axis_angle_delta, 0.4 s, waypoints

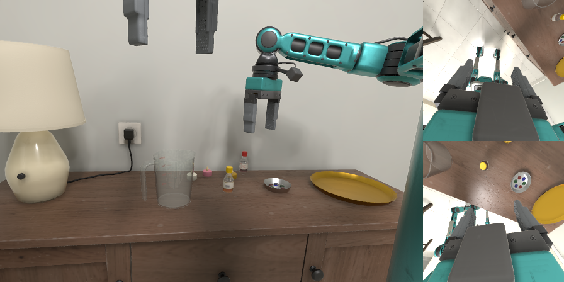R 434 -353 210, 0 0 -100, 0 -100 0, 89. L 353 -14 363, 3 -2 -100, -4 -100 2, 89. Camera 93 177 309, 68 -70 -23, -71 -71 5

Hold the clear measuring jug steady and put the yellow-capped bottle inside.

right position: 5.2 1.1 -3.9; rotation: -0.21 -0.61 -0.76 0.6; gripper: 4.1
left position: 6.1 0.0 -8.0; rotation: -0.41 -0.59 -0.70 24.3; gripper: 4.1
